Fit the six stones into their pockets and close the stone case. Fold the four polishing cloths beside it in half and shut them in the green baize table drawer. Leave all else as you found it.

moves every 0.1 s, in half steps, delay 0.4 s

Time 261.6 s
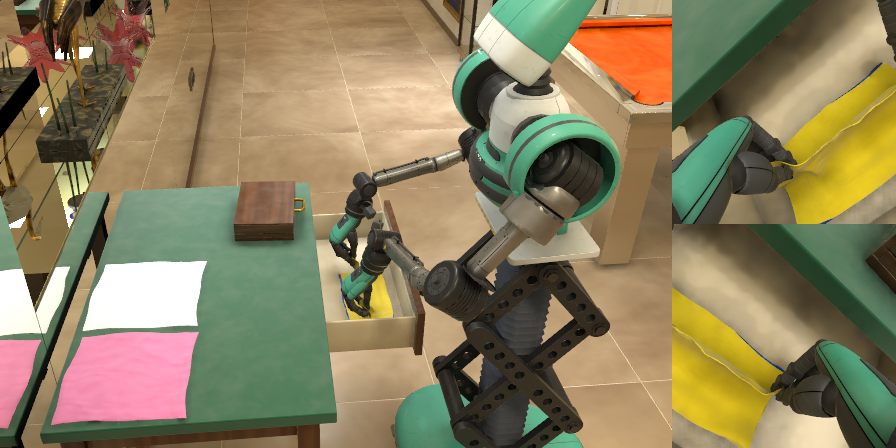C532 R510772637533594499407532480000t513548624i522552626m502546624r488547621l472549610e597699667 L517773587532595507595468499000t513455624i523449626m502448627r487453622l472451609e557697506

hold
L500500500
hold
hold
hold
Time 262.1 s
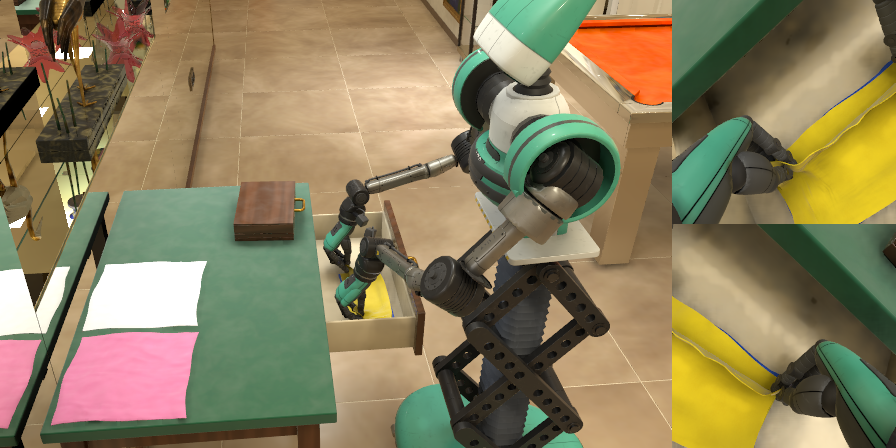C532 R507777637534594500408533480000t513548624i522552626m502546624r488547621l472549610e592701664 L514777587533594507594467499000t513455624i523449626m502448627r487453622l472451609e556697509

hold
hold
R497500500t506533482i496479490 L499500499i496522490
R494500500t505523488i497483492m502496497r500503501l500503500 L494500500t506475487i497515493m503508494r500497500l500497500
R493500499t503507496i498491496m501499499 L490500499t504490496i498508497m503504497r500496500
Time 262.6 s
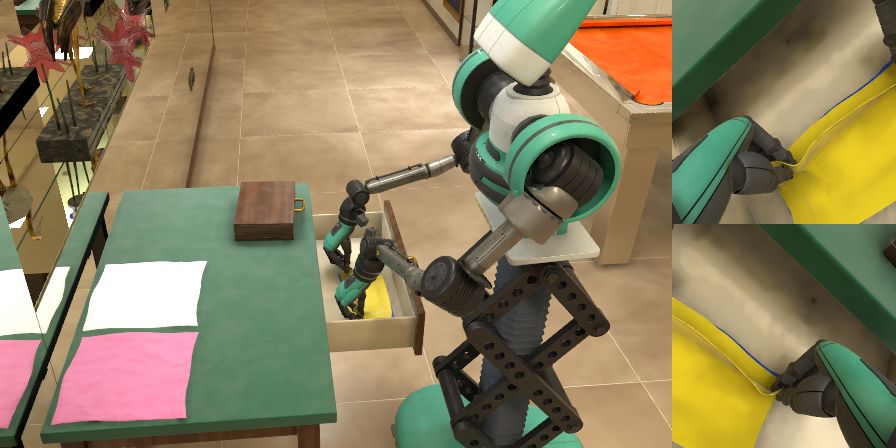C532 R507777637534594500408533480000t513548624i522552626m502546624r488547621l472549610e592701664 L514777587533594507595467499000t513455624i523449626m502448627r487453622l472451609e556697509

R492498500t502489501i498506500m501509501r500508500l500508500 L487498499t503507500i499495499m501495498r500490500l500489501
R492498500t502492501i499499499m500504500r500503500l500504500 L487498499t503502500i499497500m501500499r500497500l500497500
R492496500t503486502i498505500m501508501r500507500l500505500 L487496499t503508500i499493499m501497499r500493500l500495500
R493494499i499500499m501503501r500503500 L489494500t503505500i499496499m501498500r500498500l501499499
R493488499t501490500i499507499m501508500r500508500l500506500 L489488500t501509500i499492499m500493500r500492500l501494500
R493480499t500498500i500502500m500503500r500503500l500504500 L490480499t500503500i500498500m500497500r500497500l500496500
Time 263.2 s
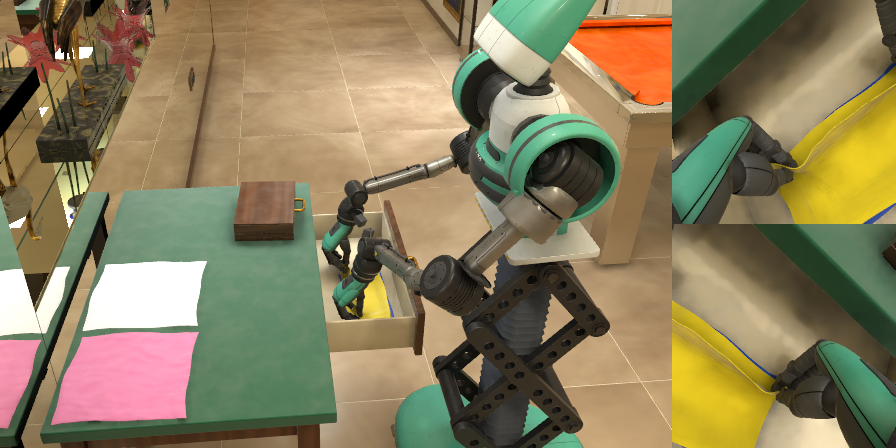C532 R505777637534594500408533480000t513548623i522553626m503549625r488551622l472553610e590701663 L513777586533594507595467499000t512457624i522449626m503446626r487449621l472446610e555696509

R496470499t499496500i501506500m500507500r500507500l500507500 L494470497t499506500i500494501m500493500r500493500l500493500
R500462500t499499500i501503500m500504500r500503500l500504500 L501462499t499503500i500498501m500496500r500496500
R508454500t500493500i500508500m500508500r500508500l500508500 L507454501t500508500i500492500m500492500r500492500l500492500
R514448503t500499500i500502500m500502500r500502500l500502500 L513450501t500502500i500498500m500498500r500498500l500497500
R517448503t500494500i500506500m500506500r500506500l500506500 L516450501t500506500i500494500m500494500r500494500l500494500
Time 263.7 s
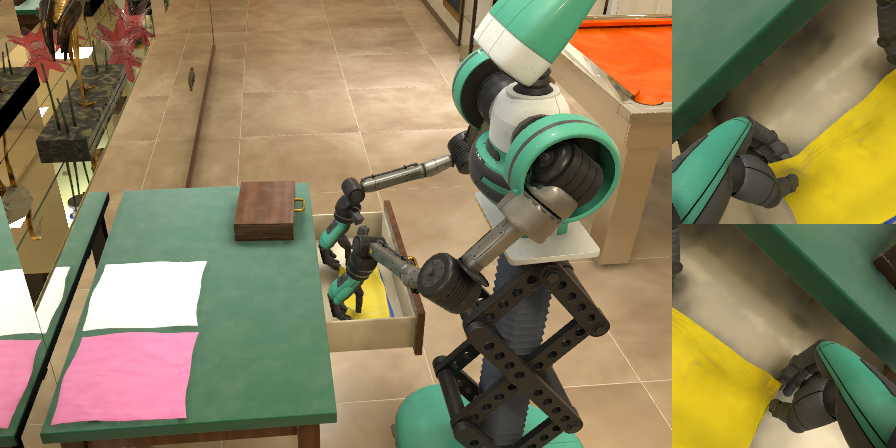C532 R503774637534594500408533480012t516532624i520559625m504559625r488560622l472561610e589701664 L510774586533594507595467499012t516467624i521440625m504440625r487440621l472439609e554695509

R513454501t500493500i500506500m500506500r500506500l500507500 L513454501t500506500i500494500m500494500r500494500l500494500e490488484
R508472500i500506500m500506500r500506500 L506470500
hold
Rt500499500
hold
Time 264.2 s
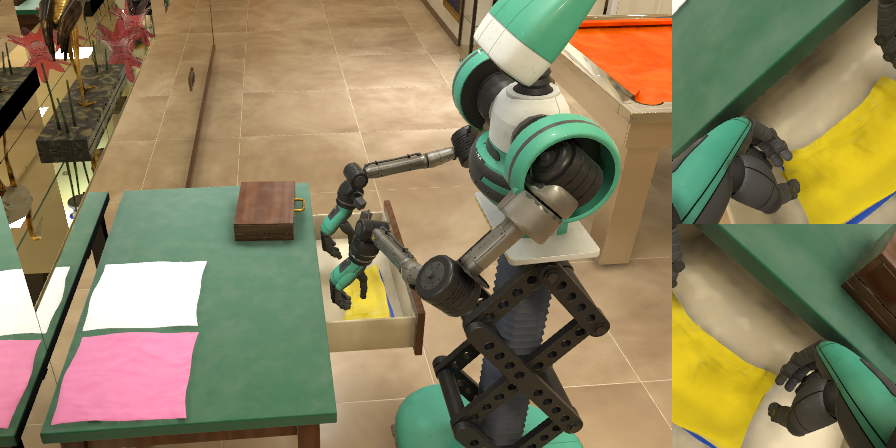C532 R506761637533594500408533480025t515527625i521567625m504567625r488568622l472570610e593698668 L512762586532594507595468499027t515474624i521432625m504432625r487432621l472430609e553693504

R500496500t500499500i500501500m500501500r500501500l500501500 L501498501t500501500i500499500m500499500r500499500l500499500
R501486501500500503500 L503486500500500503500
R503472500499500507500t500498500i500503500m500502500r500502500l500502500 L503470500500500506500t500503500i500498500m500498500r500497500l500497500
R507448499497500511500t500497500i500503500m500503500r500503500l500503500 L504448499500500511500t500503500i500497500m500497500l500497500
R508428497496502516500 L506430497500500517500t500503500
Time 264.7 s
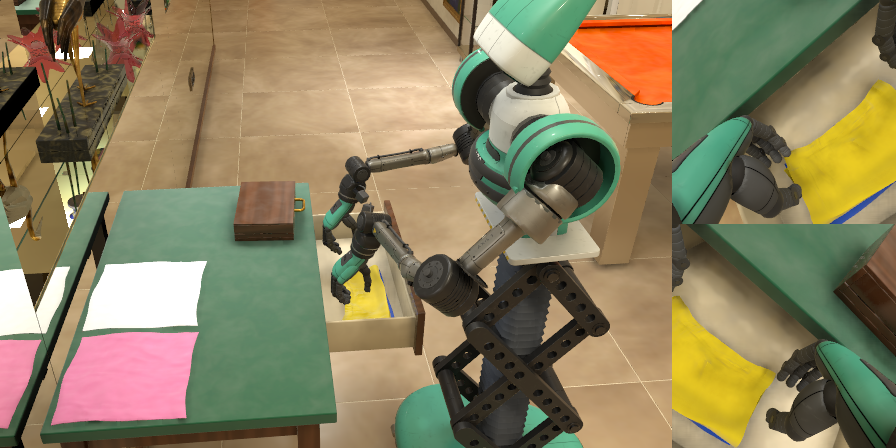C532 R507759637534594500408533480035t515522625i521572625m504572625r488572622l472575610e593697669 L512760586532594507595467499036t515478624i521428625m504428625r487427621l472426609e552693504

R506416494497502520500t500495500i500504500m500505500r500505500l500505500 L501418490500498520500t500505500i500495500m500495500r500495500l500495500
R499412487497504520500t500498500i500502500m500502500r500502500l500502500 L494416480499498521500t500503500i500498500m500498500r500498500l500498500e486480472
R483416477497504520500t500493500i500507500m500506500r500506500l500506500 L477426466497496520500t500507500i500493500m500493500r500493500l500493500e487474465
R466424469496506518500t500498500i500502500m500502500r500502500l500501500 L462438451499494518500t500502500i500498500m500498500r500498500l500498500e490474459
R452430463497506517500t500493500i500506500m500506500r500506500l500506499 L449446444500494517500t500507500i500494500m500493500r500493500l500494500
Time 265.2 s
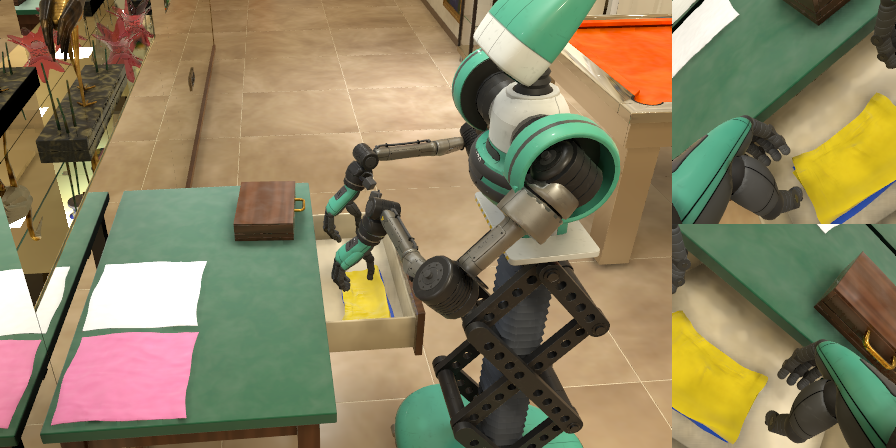C532 R507747636525597497405524480042t515519624i521575625m504575625r488576622l472578610e598695671 L513748586523597507597477499042t515482624i521424625m504424625r487424622l472422609e551691501

R446440461496508516500t500498500i500501500m500502500r500502500l500501499 L446454444500494514500t500502500i500499500m500498500r500498500l500499500
R435456466499506513500t500493500i500507500m500507500r500507500l500507499 L433466451500494511500t500507500i500493500m500493500r500493500l500494499
R423476472499504507500t500498500i500502500m500502500r500502500l500502500 L423482458499496507500t500502500i500498500m500499500r500498500l501499500
R412492478499502504500t500493500i500507500m500506500r500506500l501504500e418516469 L415494461t500507500i500493500m500494500r500494500l501497500e489478489
R409502481t500497500i500502500m500502500r500502500l500502500e419514462 L412500464499498501500t500502500i500498500m500498500r500498500l500498500e486476494
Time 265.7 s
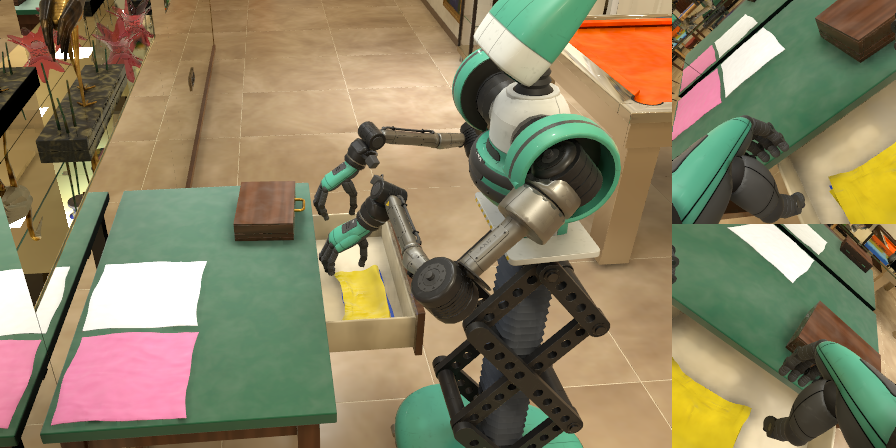C532 R500727629508600494401507484055t515512625i521582625m504582625r487583622l472585609e597695671 L504731575506600507600494504057t515489624i521417625m504417625r487417622l472414610e549686491

R409504481t501493500i500507500m500507500r500507500l500505498 L411502465t500507500i500493500m500493500r500493500l500493498e486480500
R411504479499502501500t501497500i500503500m500503500r500503500l500503499 L412502467501498501500t501502500i500498500m500498500r500498500l500497499e486484506
R411504479t500493500i500507500m500508500r500508500l500507497 L412500467t501507500i500493500m500493500r500493500l500494497e484484510
R411506479500502503500t500497500i500503500m500503500r500503500l500505498 L415500467500498503500t500503500i500498500m500497500r500497500l500497499e483484514
R409506481t500493500i500507500m500507500r500507500l499506497 L414500468t500507500i500494500m500493500r500493500l500494497e482484518
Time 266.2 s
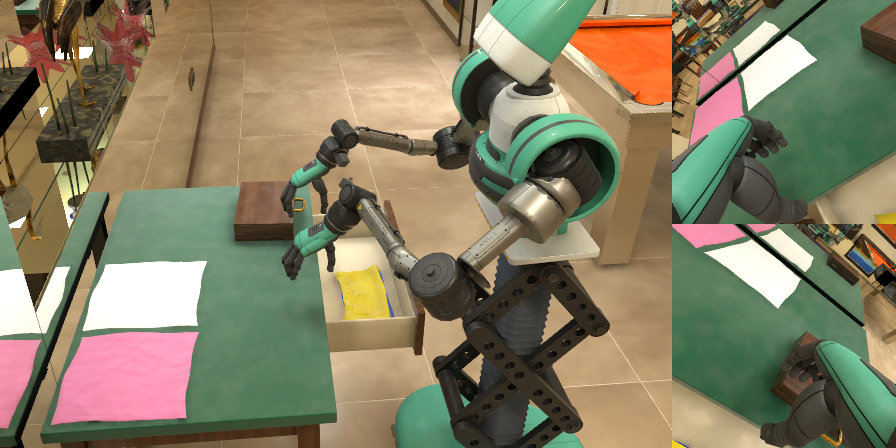C532 R479723623503600493401502487068t514505625i521588625m504588625r487589622l472591609e578699665 L483727564501600506600498507069t514495624i521411626m504411625r487411622l472410609e547680486

R409506481t500497500i500503500m500503500r500503500 L412502467500498503500t500503500i500497500m500497500r500497500l499496498e479482524
R409504481t500495500i500505500m500505500r500505500l499505498 L412502467t500505500i500495500m500495500r500495500l499494497
R412504481500502503500t500497500m500504500r500504500 L415500467500498503500
R426506483t500497500i500503500l500505498 L426500472t500503500i500497500m500497500r500497500
R443506486 L443500478m500498500l500496498
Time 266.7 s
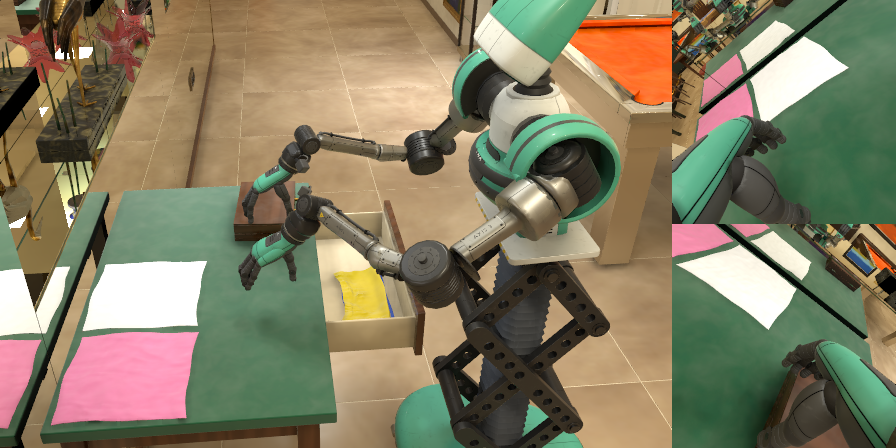C532 R453724617502600493401501489088t515495625i521598626m504598626r487599622l473596606e554696652 L458728555501600507600499508087t515504624i521402626m504402626r487401622l473405607e541675491

R460504492 L463498486t500501500
R477502494t500499500 L477498492
R490500499 L490500496499498501500
hold
hold
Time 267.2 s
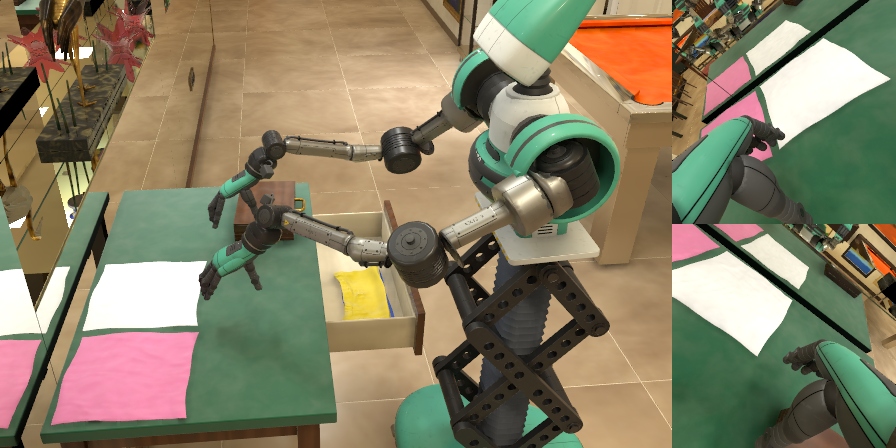C532 R435725614501600493401500490095t515492624i521602625m504602626r487602622l472601604e540689642 L441728548500600507600499509095t515508624i521398625m504398626r487398622l473400605e537671499

L500498500
B500501500
B501508500
B503521500
B504537500
B506550500
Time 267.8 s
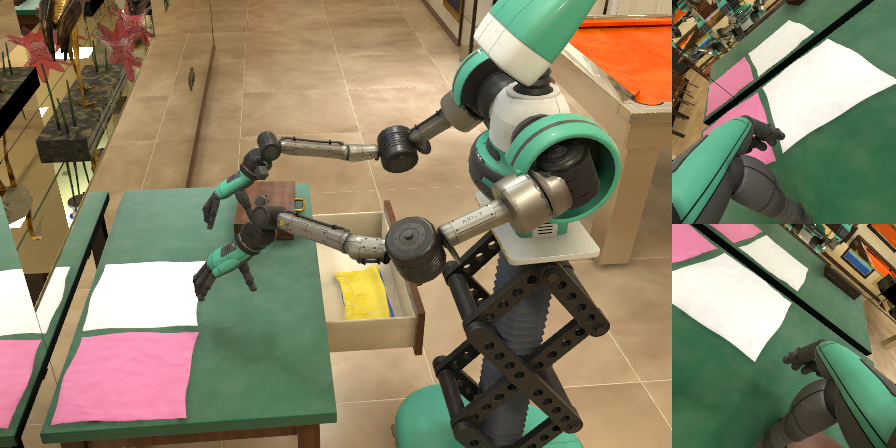C532 R434725613501600493401500490095t515492624i521602625m504602626r487602622l472601604e539689641 L440728547499600507600500510095t515508624i521398625m504398626r487398622l473399604e536670500

B507558500
B507560500
B506557500
B506550500
B505539500
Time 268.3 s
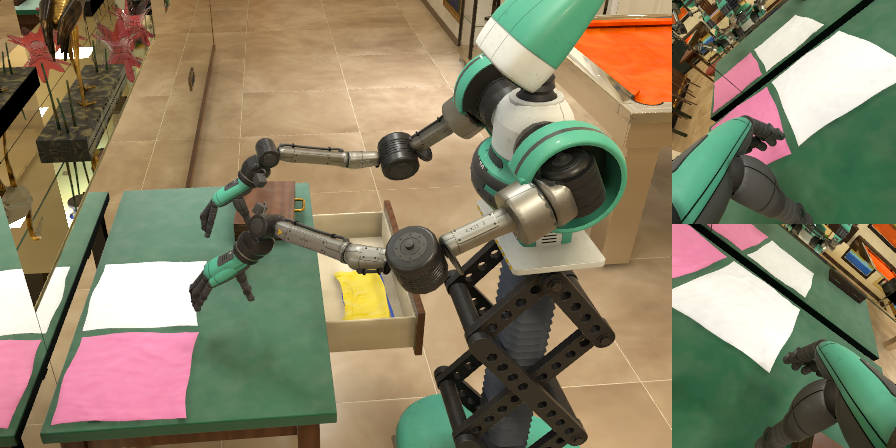C532 R433725598500600493401500490095t515492624i521602625m504602626r487602622l472601604e539689621 L440728532499600506600500510095t515508624i521398625m504398626r487398622l473399604e536670481

B503524500
hold
B503501500
B505499500
hold
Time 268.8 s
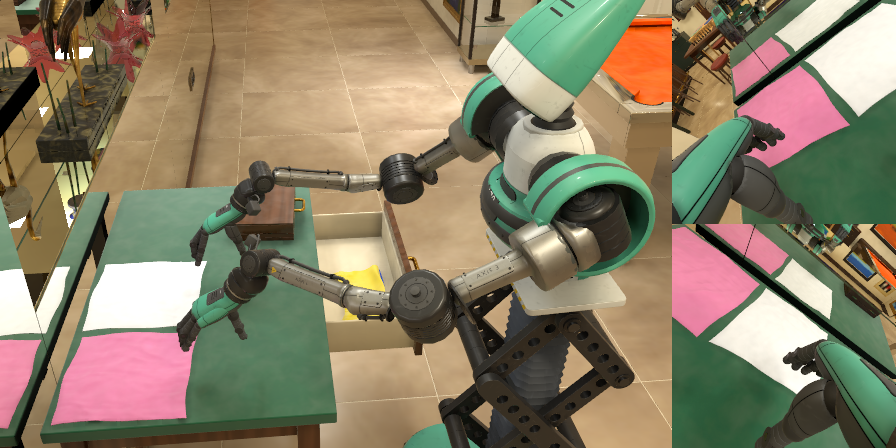C532 R433725572500600494401500490095t515492624i521602625m504602626r487602622l472601604e538689600 L439728506499600507600500510095t515508624i521398625m504398626r487398622l473399604e535670460

hold
B501501500
hold
hold
B501500500
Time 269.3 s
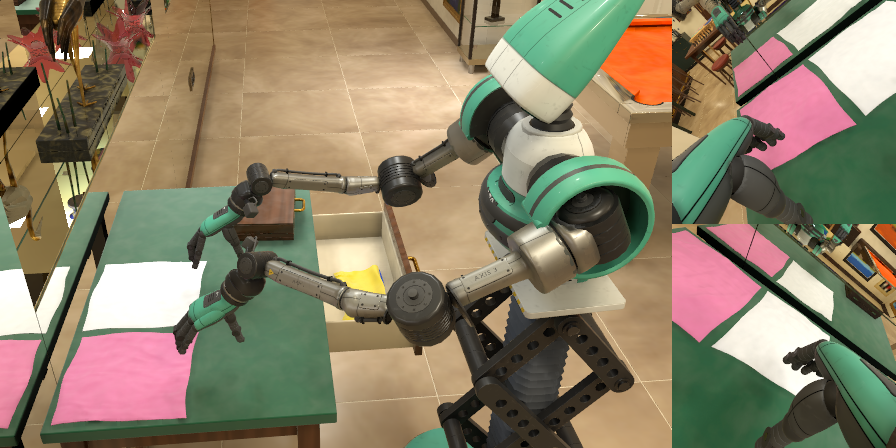C532 R431725571500600493401500490095t515492624i521602625m504602626r487602622l472601604e537689598 L438728505499600506600500510095t515508624i521398625m504398626r487398622l473399604e534670457

B502499500
B503500500
B503500500
B503500500
B503500500
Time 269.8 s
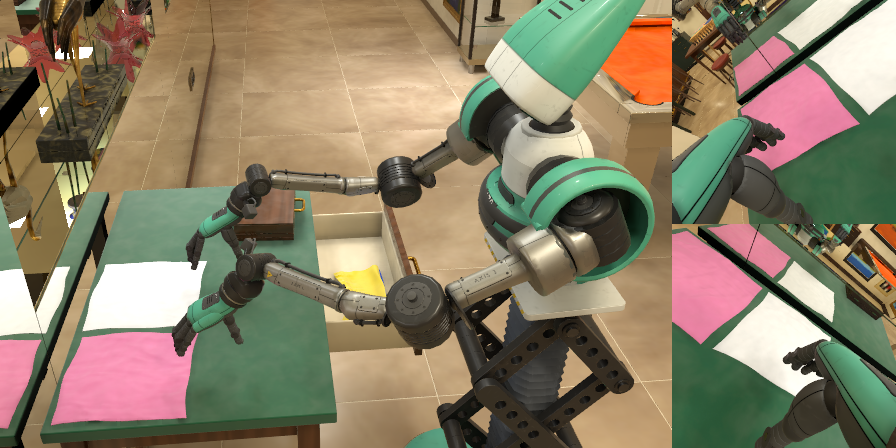C532 R431725570500600493401500490095t515492624i521602625m504602626r487602622l472601604e536689598 L437728504499600506600500510095t515508624i521398625m504398626r487398622l473399604e533670457

B503500500
B504500500
B504500500
B505500500
B505500500
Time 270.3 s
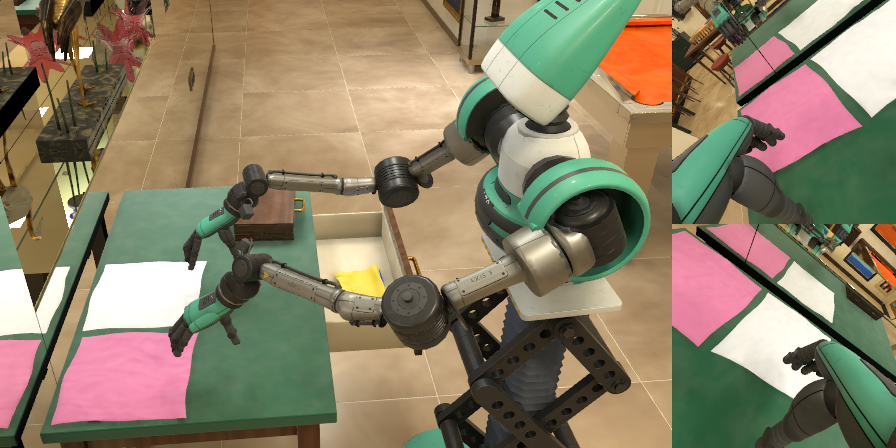C532 R430725570500600493401500490095t515492624i521602625m504602626r487602622l472601604e535689598 L436728504499600507600500510095t515508624i521398625m504398626r487398622l473399604e532670457

B505500500
B505500500
B505500500
B505500500
B506500500
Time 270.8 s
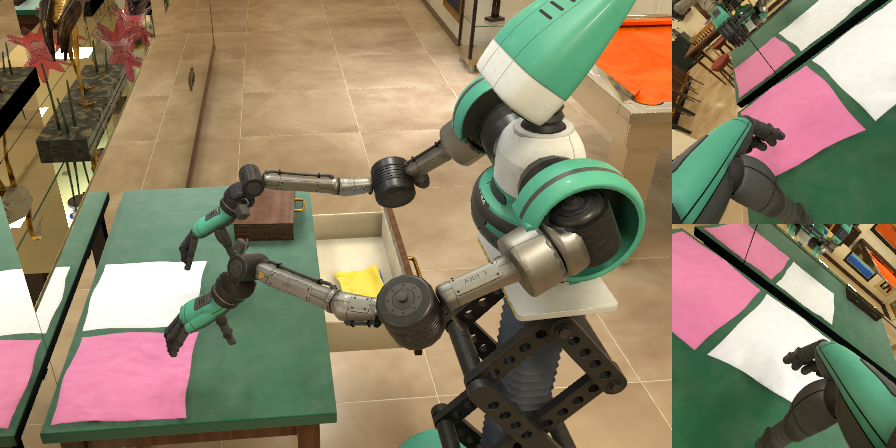C532 R427725570500600493401500490095t515492624i521602625m504602626r487602622l472601604e533689597 L434728504499600507600500510095t515508624i521398625m504398626r487398622l473399604e530670457

B506500501
B506500501
B506500500
B506500500
B506500500
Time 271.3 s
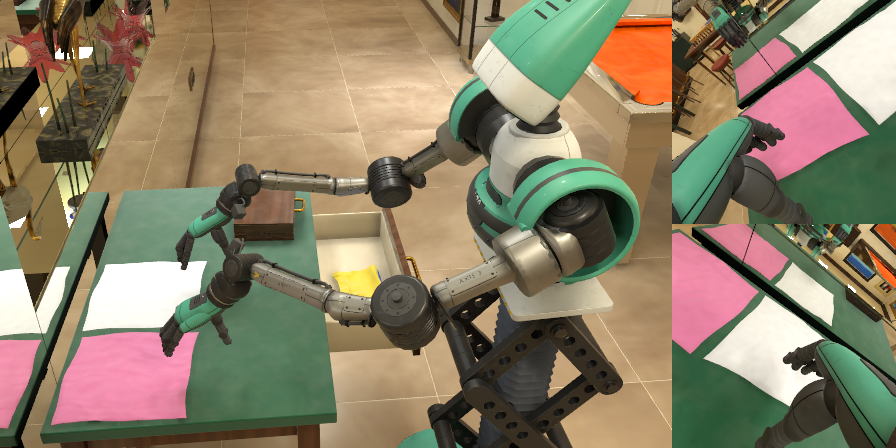C532 R425725569500600493401500490095t515492624i521602625m504602626r487602622l472601604e530689597 L431728504499600507600500510095t515508624i521398625m504398626r487398622l473399604e527670456

B506500500
B506500500
B505500500
B505500500
B505500500
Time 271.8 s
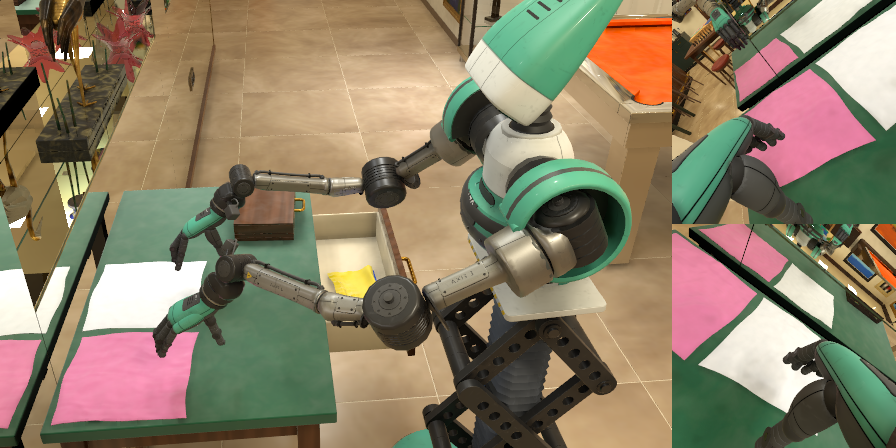C532 R422725569500600493401500490095t515492624i521602625m504602626r487602622l472601604e527689597 L428728503499600507600500510095t515508624i521398625m504398626r487398622l473399604e524670456

B506500500
B505500500
B505500500
B504500500
B504500500
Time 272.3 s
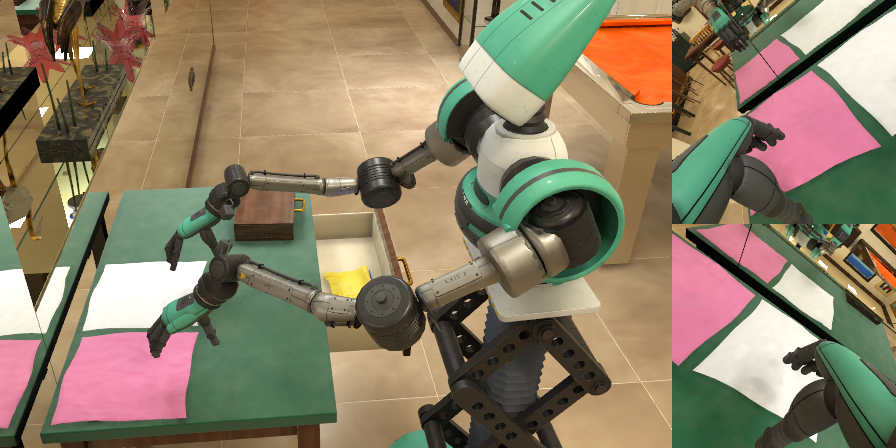C532 R419725569500600493401500490095t515492624i521602625m504602626r487602622l472601604e524689596 L425728503499600506600500510095t515508624i521398625m504398626r487398622l473399604e521670456

B504500500
B504500500
B504500500
B503500500
B503500500
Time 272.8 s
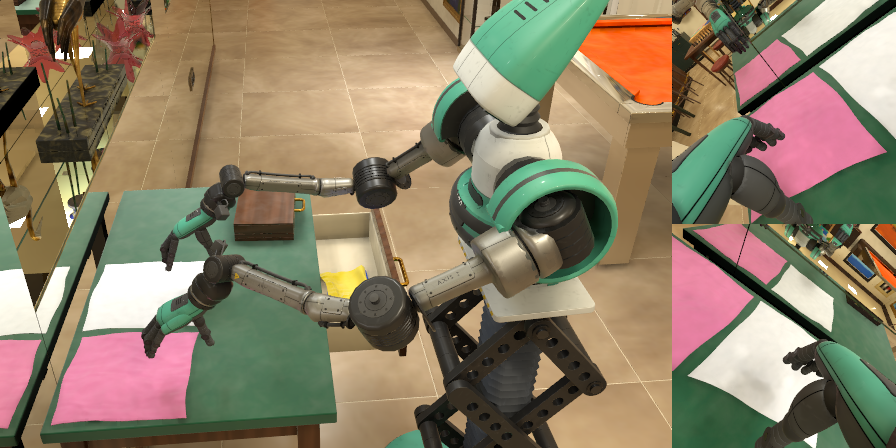C532 R417725569500600493401500490095t515492624i521602625m504602626r487602622l472601604e522689596 L423728503499600507600500510095t515508624i521398625m504398626r487398622l473399604e519670456

hold
B502500500
hold
B502500500
hold
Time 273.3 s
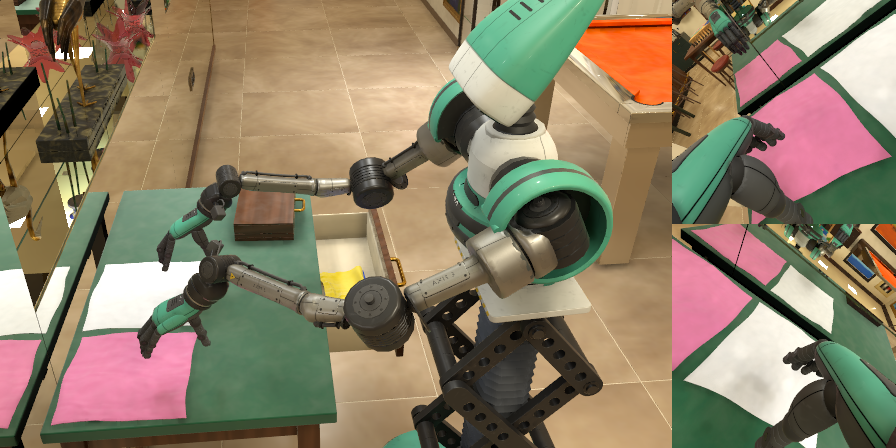C532 R415725568500600493401500490095t515492624i521602625m504602626r487602622l472601604e520689596 L421728502499600507600500510095t515508624i521398625m504398626r487398622l473399604e517670455

hold
B502500500
B508500500
B517500500
B524500500
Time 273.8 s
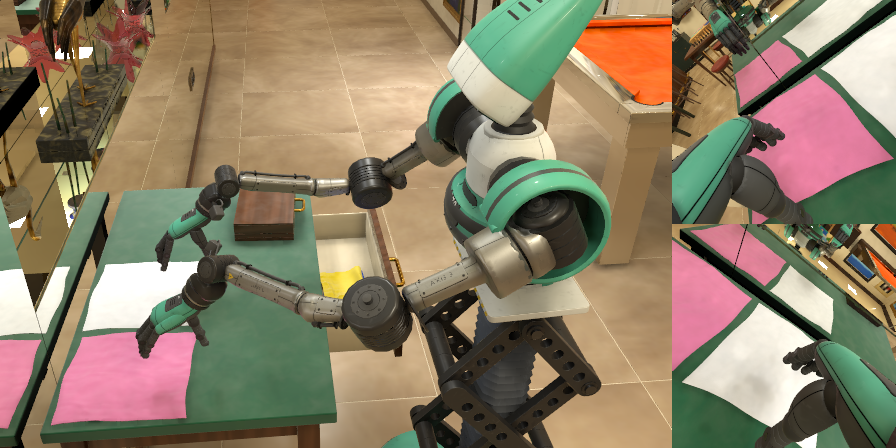C532 R414725568500600493401500490095t515492624i521602625m504602626r487602622l472601604e519689596 L420728502499600507600500510095t515508624i521398625m504398626r487398622l473399604e517670455

B527500500
B525500500
B518500500
hold
hold
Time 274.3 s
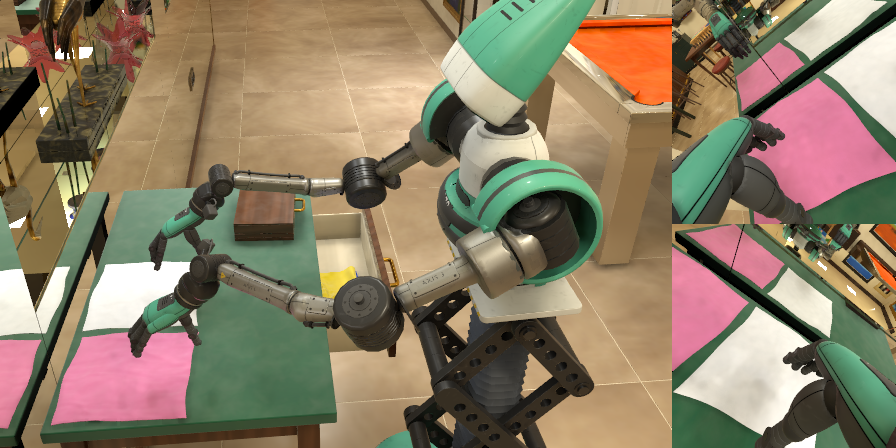C532 R409724568500600493401499490095t515492624i521602625m504602626r487602622l472601604e514689595 L415727502499600506600501510095t515508624i521398626m504398626r487398622l473399604e511670455

hold
hold
B495500500
B491500500
hold
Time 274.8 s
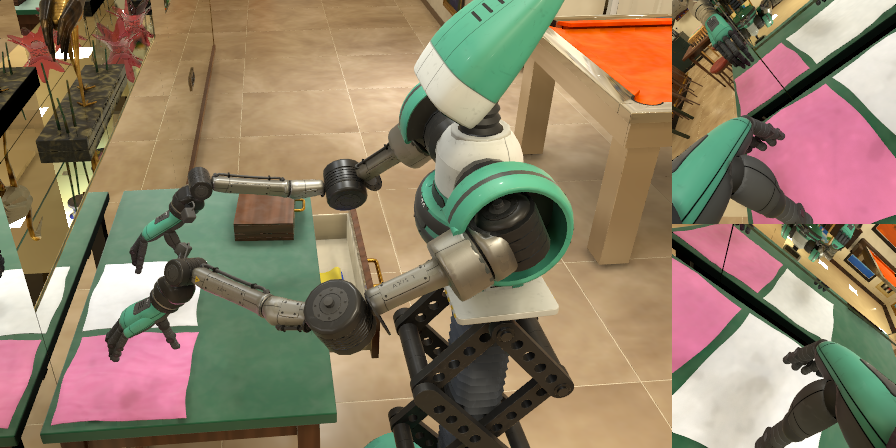C532 R400725567501600493401500490095t515492624i521602625m504602626r487602622l472601604e506689595 L407729501500600507600500510095t515508624i521398625m504398626r487398622l473399604e503670454

hold
hold
hold
hold
hold
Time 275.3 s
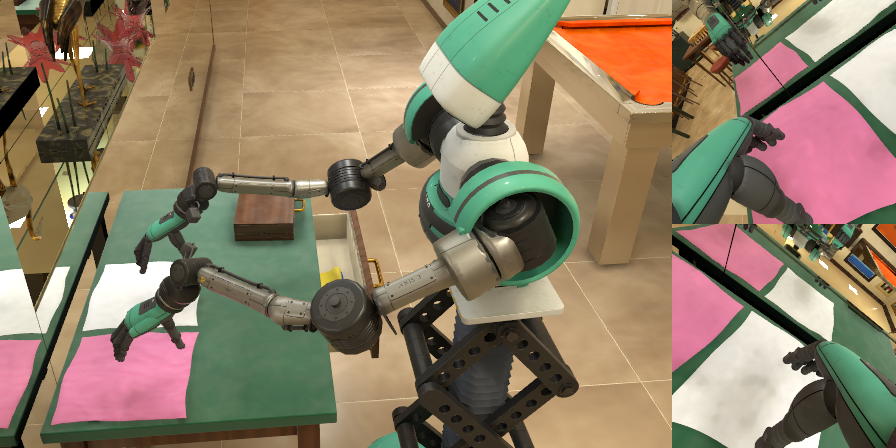C532 R404724567500600493401500490095t515492624i521602625m504602626r487602622l472601604e509689595 L410728501499600507600500510095t515508624i521398625m504398626r487398622l473399604e506670454

hold
hold
hold
hold
R497508500 L497506500
